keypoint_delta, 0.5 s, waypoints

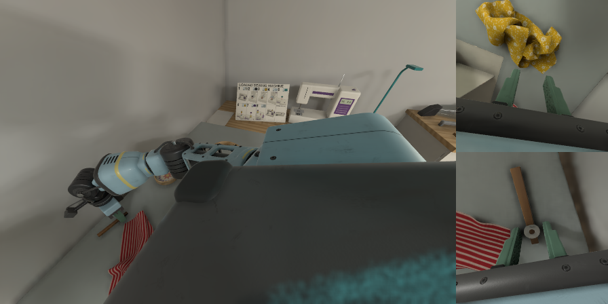R -431 584 297, 0 100 0, -82 0 57, 34. L -379 385 -233, 0 100 0, -98 0 18, 38. Base. Head -70 40. Camera 601, 0 65 76, 100 0 0

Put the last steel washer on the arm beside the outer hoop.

R501495501481499514520499486 B500500500 E501500
